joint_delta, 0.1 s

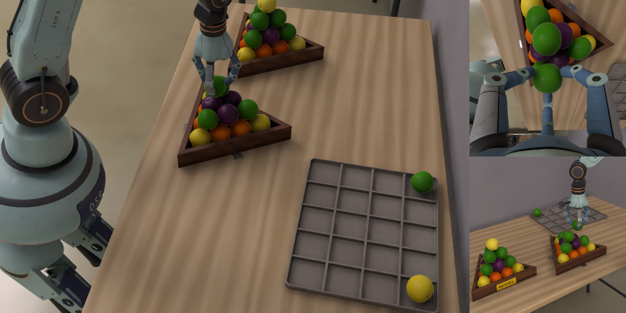R joints -43 10 120 -8 44 76, 283 268 181, 0 0 -100, 89 -46 0, 47, tips 0 -32 146, 27 16 146, -28 16 146. Torso joints 263. Base. Camera 614 -895 1113, -17 69 -70, 97 24 0

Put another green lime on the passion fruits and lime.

R500504501502496498485t500508498i490494497m511494496 B500500500
